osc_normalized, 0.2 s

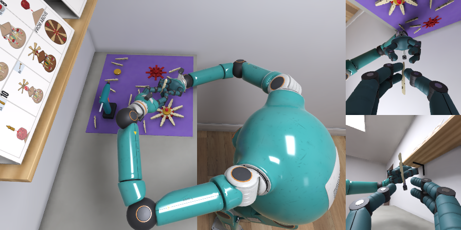R 507 0 212, -3 81 58, 100 -2 8, 26, tips 0 -22 146, 12 21 147, -12 21 147. L 503 45 253, 3 -92 -39, 97 -6 22, 1, tips 0 9 146, 12 -8 147, -12 -9 147. Base. Camera 118 604 1067, 29 -49 -82, -87 -50 -1

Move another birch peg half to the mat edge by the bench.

[0.000, 0.000, 0.006, -0.006, -0.004, 0.000, 0.60, 0.000, 0.000, 0.000, 0.000, 0.000, 0.000, 0.000, 0.000, 0.000, 0.000, 0.000, 0.000, 0.000, 0.000, 0.000, 0.99, 0.000, 0.007, 0.005, 0.000, 0.007, -0.004, 0.000, 0.000, 0.000, 0.000, 0.000, 0.000]
